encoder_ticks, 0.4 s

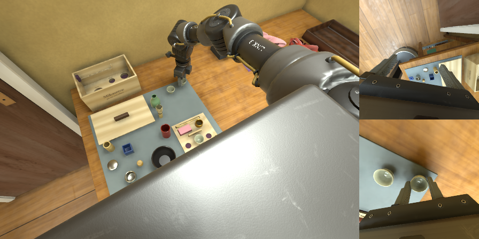R joints 76 20 -121 41 -55 17 -97, 629 -348 40, 0 0 -100, 60 -80 0, 42. L joints 125 55 -128 128 -71 11 -144, 411 371 318, 0 0 -100, 84 -54 0, 110. Torso joints 861. Base. Head -30 62. Camera 106 -32 738, 41 -23 -88, -50 -87 0
2911,2278,669,2515,1423,2237,945,42,3475,2669,588,3504,1236,2168,406,110,861,0,0,2048,1708,2754

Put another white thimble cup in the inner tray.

2946,2393,726,2788,1398,2093,1032,33,3476,2669,588,3506,1235,2168,407,110,861,0,0,2048,1708,2754
